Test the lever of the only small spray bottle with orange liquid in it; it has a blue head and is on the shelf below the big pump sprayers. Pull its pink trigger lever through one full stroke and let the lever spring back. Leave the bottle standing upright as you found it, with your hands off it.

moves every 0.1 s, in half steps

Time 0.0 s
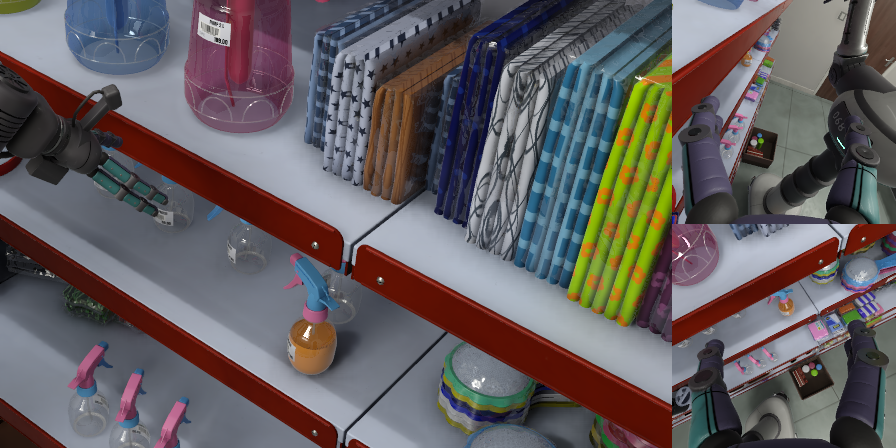C537 R465642454561564547552512416083t500450596i508549597m492549597e412621482 L351658558580523445450475417083t500550596i508451597m492451597e281638540

hold
R501512498
R503534497502500499500
R508560500501498498500
R513584503503496497500e526512503
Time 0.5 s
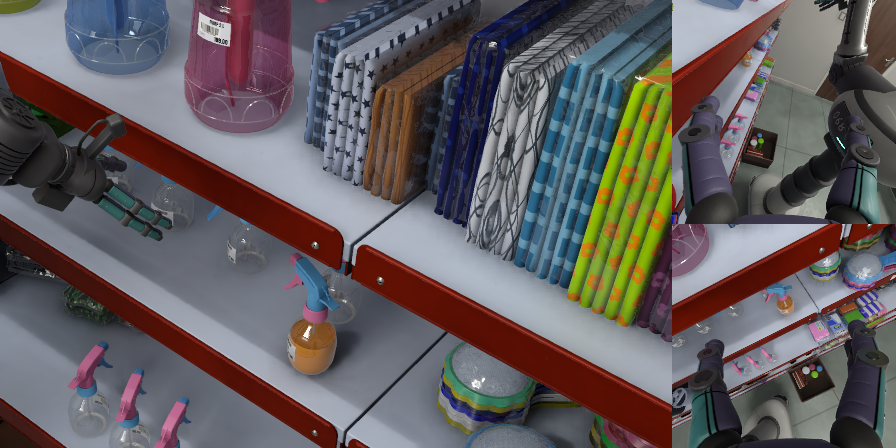C537 R466651454561563548553512416083t500450596i508549597m492549597e413622483 L350659558580523445450475417083t500550596i508451597m492451597e281638540

R520594511503496497500e534516503
R526596518503498497500e535518500
R532592526503498497500e535520500
R536588533503496497500e538524502
R540584539503496497500e538526504
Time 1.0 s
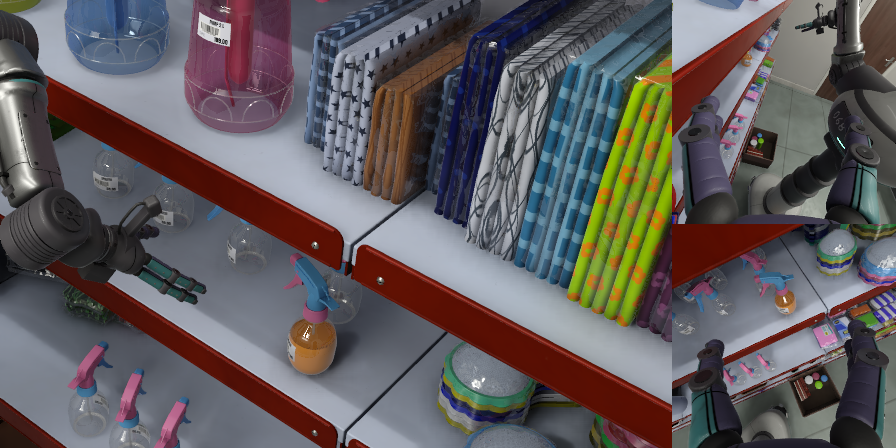C537 R474676461561559552556514418083t500450596i508549597m492549597e423627483 L351659558580524445450475417083t500550596i508451597m492451597e281638540

R543580544503496497500e537528504
R545576550e535530505
R546572554503498497500e535532505
R549568555503498497500e535536505
R551564556503496497500e535538505
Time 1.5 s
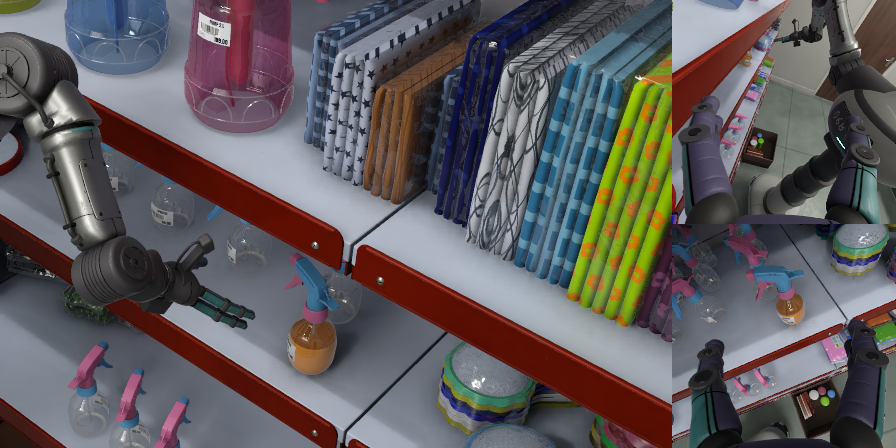C537 R487696475561556555559515420083t500450596i508549597m492549597e432636484 L351659558580524445450475417083t500550596i508451597m492451597e281638540

R552562558503496497500e532540503
R551560563503496497500e530542504
R548554559503498497500e528542505
R544546552503498497500e524540504
R537536544
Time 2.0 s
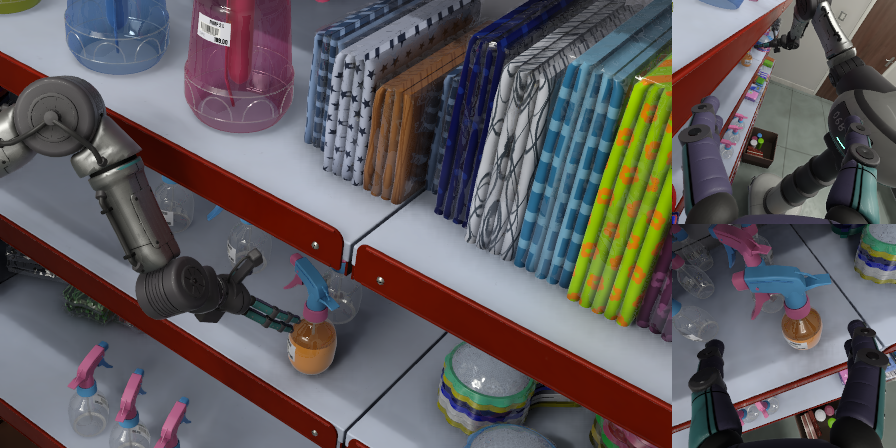C537 R500711491561553559561515422083t500450596i508549597m492549597e440647485 L351659559580524445450475417083t500550596i508451597m492451597e281638540

R528526534502498499500
R516514520
R507506509
hold
hold
R500500500
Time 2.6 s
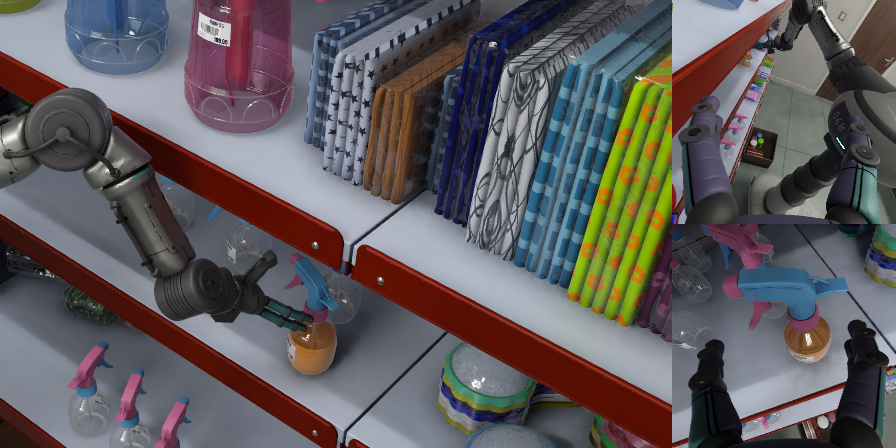C537 R503714494561553560562516423083t500450596i508549597m492549597e442651485 L351659558580524445450475417083t500550596i508451597m492451597e281638540

R506504507
R514510515
R523518523
R526522526
R525520524
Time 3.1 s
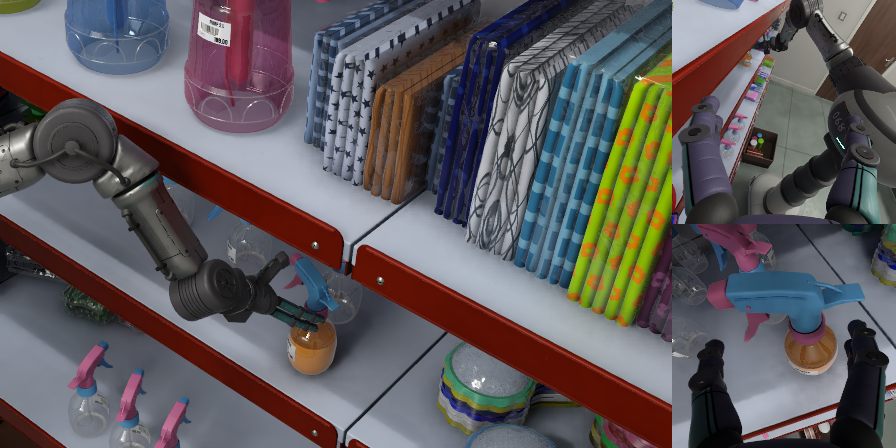C537 R507717499561553560562516423083t500450596i508549597m492549597e444655485 L351659558580524445450475417083t500550596i508451597m492451597e281638540

R520516521
R514512515
R509508510
R505504505
hold
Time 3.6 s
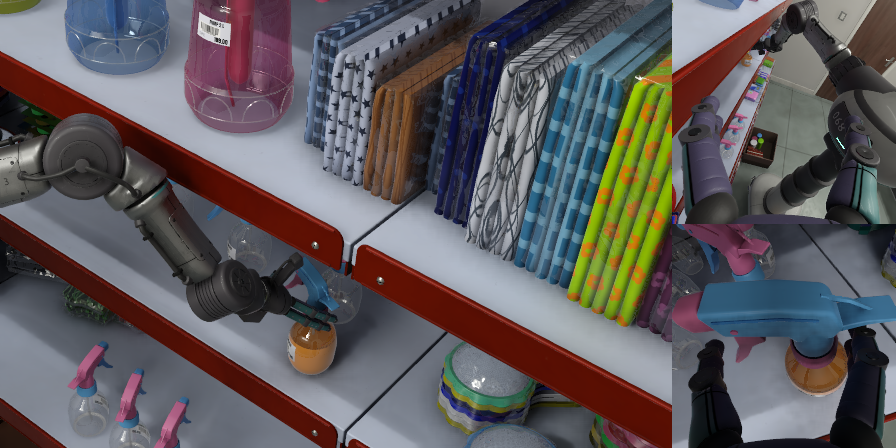C537 R511721503561553560562516423083t500450596i508549597m492549597e446660485 L351659558580524445450475417083t500550596i508451597m492451597e281638540

hold
Rt500502500i500499500m500499500
Rt500505500i500495500m500495500
R500500500t500508500i500492500m500492500
Rt500510500i500490500m500490500
R499500498t500510500i500490500m500490500
Ri500489500m500489500
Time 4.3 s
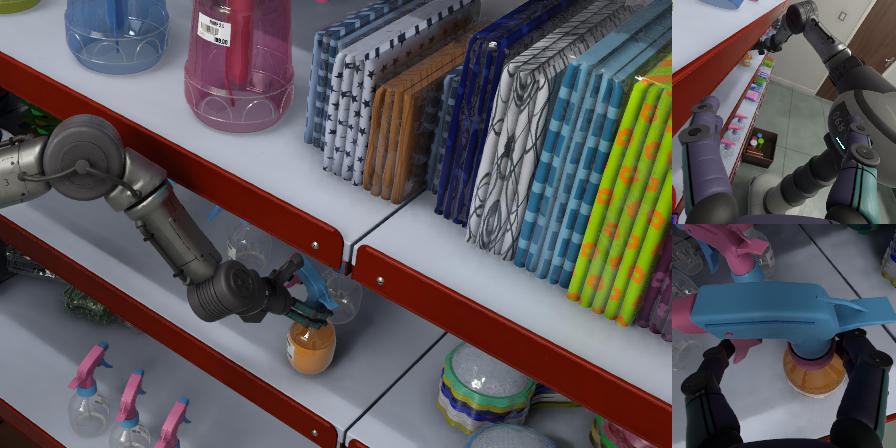C537 R511721503561553560562516423067t500460596i508537597m492540597e446660485 L351659559580524445450475417083t500550596i508451597m492451597e281638540

Rt500495500i500489500m500501500
Rt500502501i500499500m500496501
Rt500517501i500494500m500490501
Rt500530499i500488500m500480500
Rt500528498i500483499m500479499
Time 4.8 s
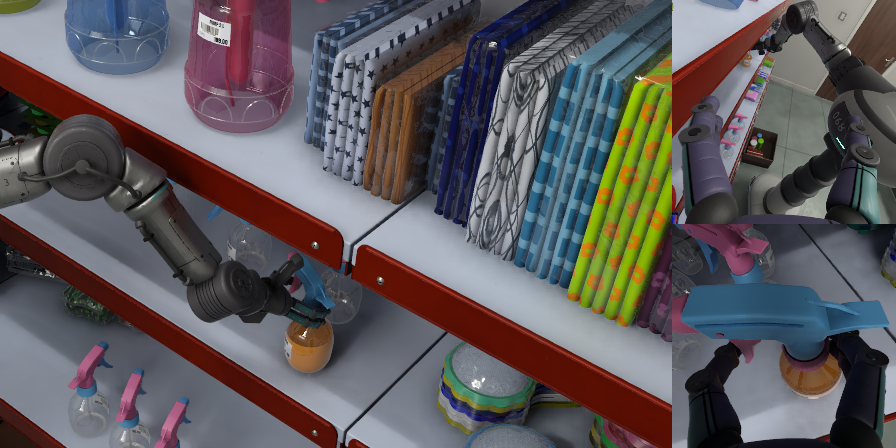C537 R511721502561553560562516423052t500469597i508530597m492534597e446660485 L351659558580524445450475417083t500550596i508451597m492451597e281638540

Rt500523497i500479497m500475497
Rt500520495i500479496m500475496
R501500498499500498500t500522493m500476495
R503500497t500525493
R503500495497500497500t500526493i500483496m500479496
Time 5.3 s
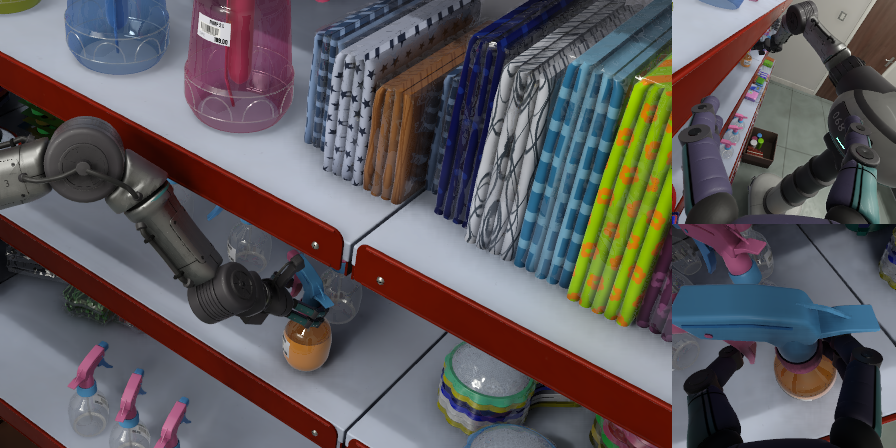C537 R512721502561552559562515423048t500469596i508526597m492530597e446660485 L351659558580524445450475417083t500550596i508451597m492451597e281638540

R503502495495500495500
R503502495495500495500
R505502495495500495500
R505504495495500495500
R503504495495500497500
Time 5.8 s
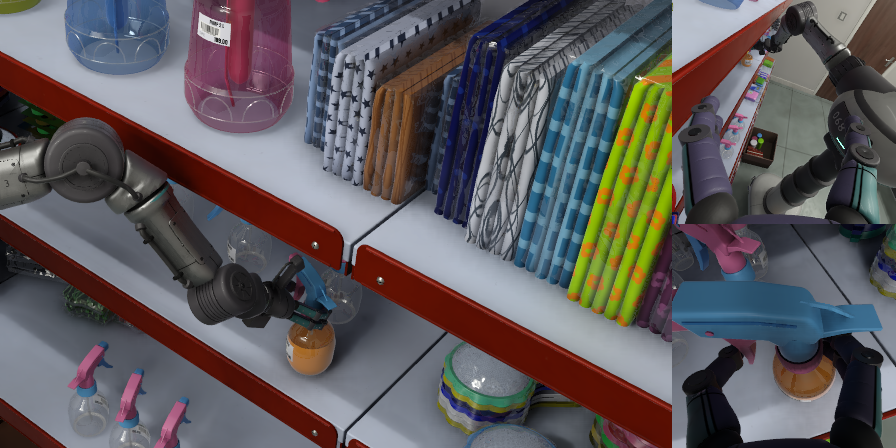C537 R513721501563552557562509422048t500469596i508526597m492530597e446661486 L350659558580523445450475417083t500550596i508451597m492451597e281638540

hold
hold
hold
Rt500513499i500491499m500489499
R500502500t500501500i500499500m500500501
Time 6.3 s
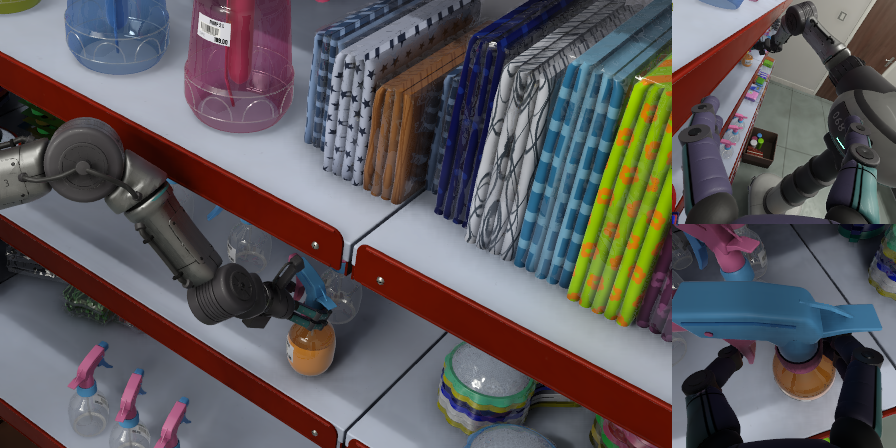C537 R513721501564552557562508422049t500468596i508527597m492530597e446661486 L350659558580523445450475417083t500550596i508451597m492451597e281638540

R499502502501500502500t500499500i500501500m500501500
R499500502503500503500
R497500503505500505500t500502500i500499500m500499500
R495498505505500505500i500499500m500498500
R495498505505500505500t500501501i500502500m500501500
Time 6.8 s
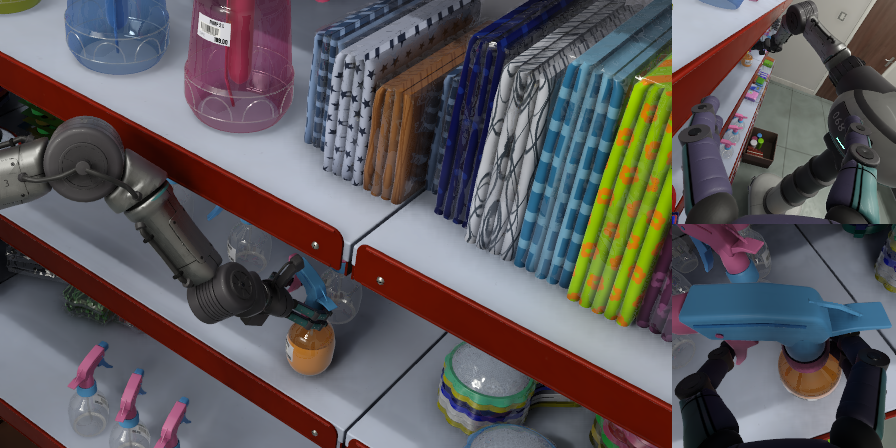C537 R512721502562553559562513423062t500461595i508532597m492536597e446660485 L351659558580524445450475417083t500550596i508451597m492451597e281638540

R495498505505500503500t500499501i500508500m500505500
R497498505t500496501i500512500m500508500
R499498502501500502500t500493501i500514499m500511500
R498498499t500491500i500511499m500509499
R492494494i500506500m500504500
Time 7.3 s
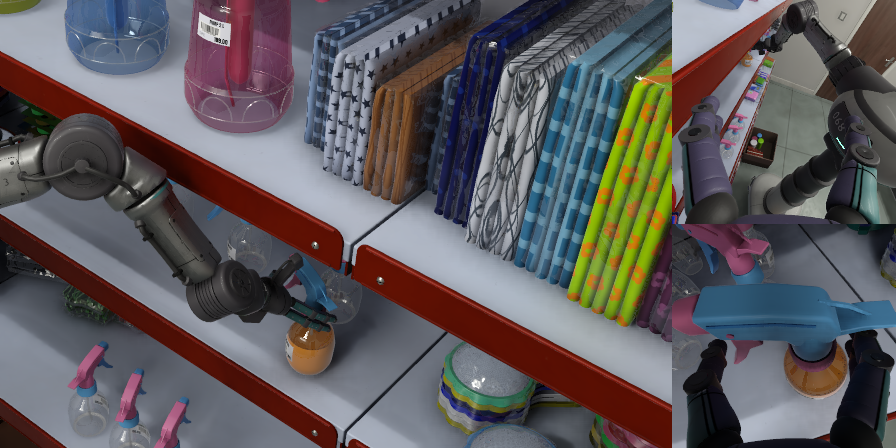C537 R511720502561553559562516423083t500451596i508549596m492550596e446659485 L351659559580524445450475417083t500550596i508451597m492451597e281638540

R484486486t500498500i500501500
R477480477
R466474466
R457470458m500499500e484462502
R452470453
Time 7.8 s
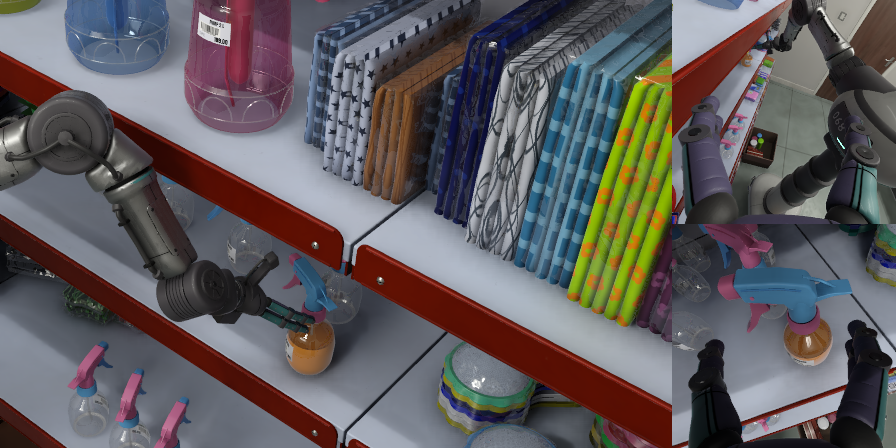C537 R502714494561553559562516423083t500450596i508549596m492549597e443652485 L351658558580524445450475417083t500550596i508451597m492451597e281638540

R451472451
R452478455
R457482458
R466486466
R477492477
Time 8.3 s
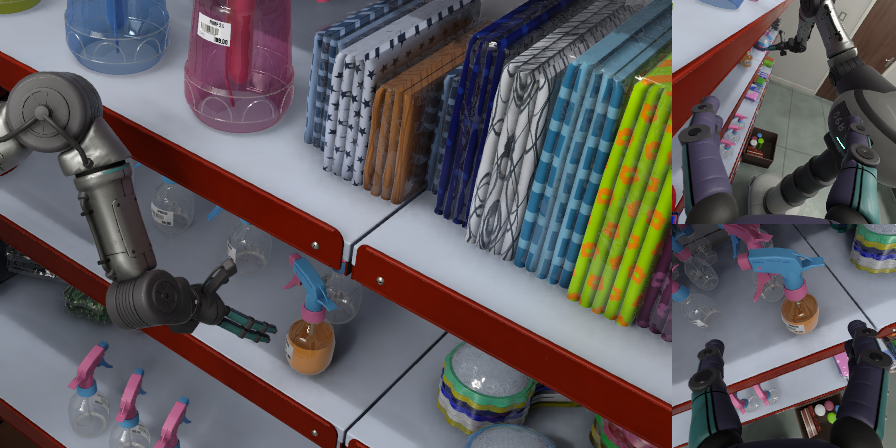C537 R491709483561552559562516423083t500450596i508549596m492549597e439644483 L351659558580524445450475417083t500550596i508451597m492451597e281638540

R489496489
hold
hold
R500500500
hold
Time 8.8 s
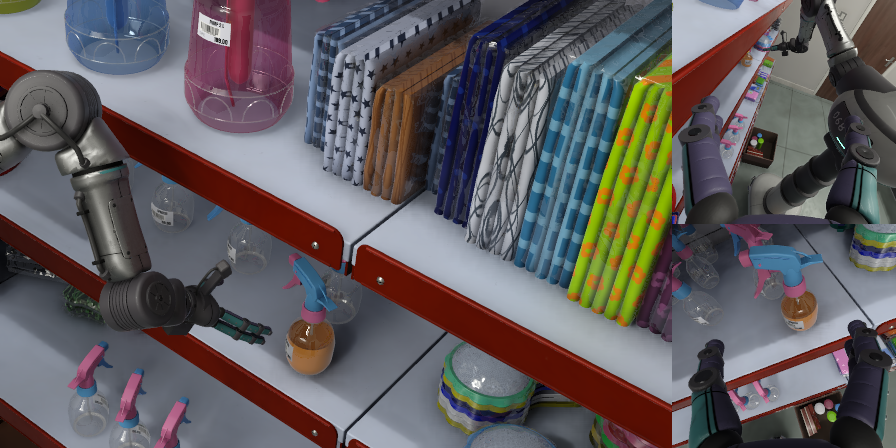C537 R490709482561552559562516423083t500450596i508549596m492549597e439644483 L351659558580524445450475417083t500550596i508451597m492451597e281638540

hold
hold
hold
hold
hold
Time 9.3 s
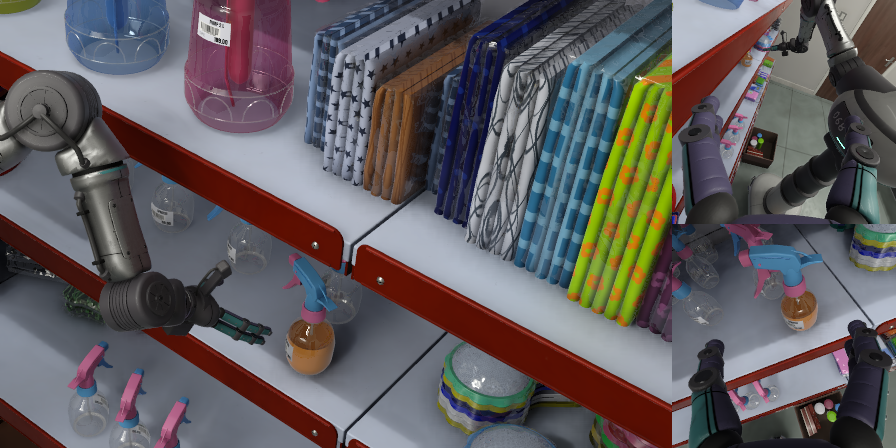C537 R490709482561552559562516423083t500450596i508549596m492549597e439644483 L351659558580524445450475417083t500550596i508451597m492451597e281638540

done
